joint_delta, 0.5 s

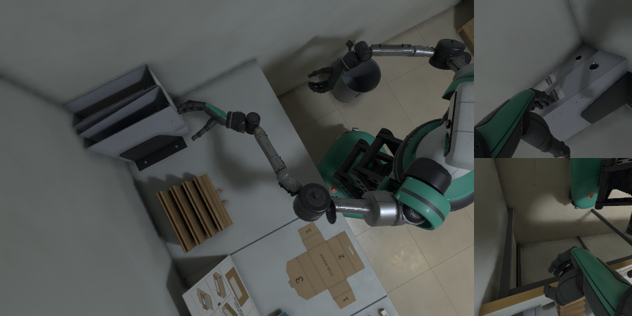R joints 38 46 -40 108 79 -52 -170, 545 -70 796, 73 66 -18, -49 32 -81, 24, tips 15 27 124, 21 66 125, 4 67 126, -13 67 122, -28 69 109. L joints 110 40 -117 69 1 -55 22, 782 414 1003, 42 91 1, -91 42 0, 90, tips 15 6 125, 21 -99 125, 4 -100 125, -13 -100 122, -28 -100 105. Torso joints 181. Base. Camera 491 502 2008, 8 -9 -99, -79 -61 -1

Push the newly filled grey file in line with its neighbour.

R501500500500499500501499t500499500i500500500m500500500r500500500l499500500 L497500501487498510501499t500501500i500500501m500500500r500501500l500500501
